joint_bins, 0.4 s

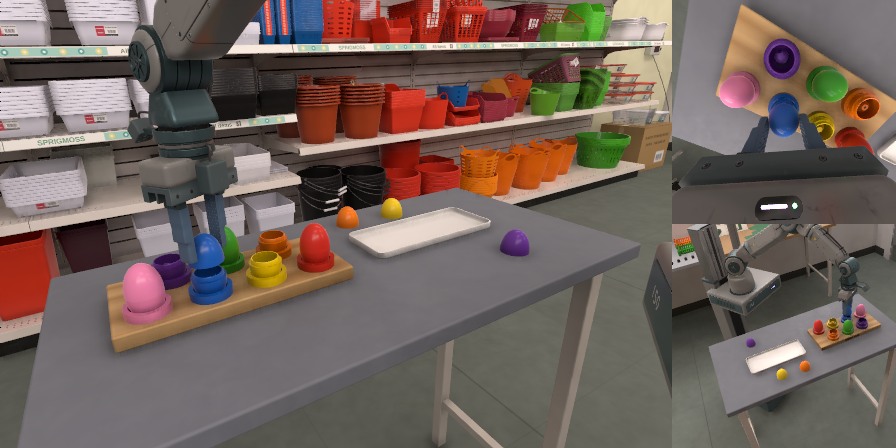R joints -28 55 -38 76 35 61 -14, 677 76 94, 0 0 -100, 0 -100 0, 44. Torso joints 537. Base. Camera 291 424 304, 44 -82 -36, -89 -46 -4

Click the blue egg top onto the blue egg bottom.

129 132 131 129 130 122 127 78 128 128 128 128
